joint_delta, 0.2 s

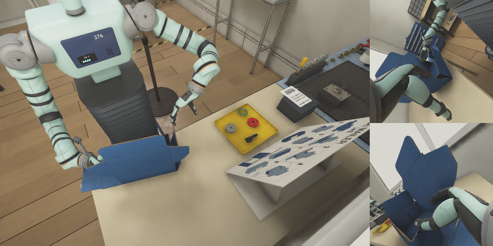R joints 11 15 -7 102 101 -46 20, 483 -79 853, 4 99 -14, 99 -2 14, 53, tips 20 9 104, 18 73 105, 5 75 105. L joints 38 54 -16 111 115 -90 -27, 478 198 910, 26 -7 -96, 1 100 -7, 81, tips 13 11 103, 18 -88 105, 4 -90 105. Torso joints 208. Base. Camera 859 9 1463, -52 26 -81, 49 87 -4

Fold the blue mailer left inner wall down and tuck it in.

R500498500494505498493503t492497501i500500500m498499500 L548498455527459491562500t500500500i500499500m500497500 B500500500
